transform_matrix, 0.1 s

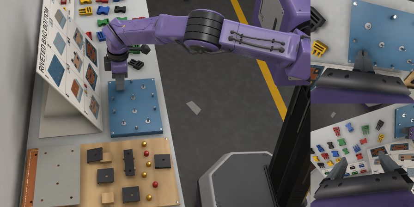R 597 -266 1104, 0 0 -100, 0 100 0, 94. L 575 -5 883, 0 0 -100, -7 100 0, 4. Base. Camera 510 1043 1848, -3 -70 -71, -100 4 1
right matrix: -1.000 0.000 0.000 0.597 0.000 1.000 0.000 -0.266 0.000 0.000 -1.000 1.104; gripper: 0.094
left matrix: -0.997 -0.074 0.004 0.575 -0.074 0.997 0.001 -0.005 -0.004 0.001 -1.000 0.883; gripper: 0.004
base: 0.000 0.000 0.000

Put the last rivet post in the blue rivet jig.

right matrix: -1.000 0.000 -0.001 0.597 0.000 1.000 0.000 -0.266 0.001 0.000 -1.000 1.104
left matrix: -0.997 -0.075 0.004 0.575 -0.075 0.997 0.002 -0.005 -0.004 0.002 -1.000 0.881; gripper: 0.015
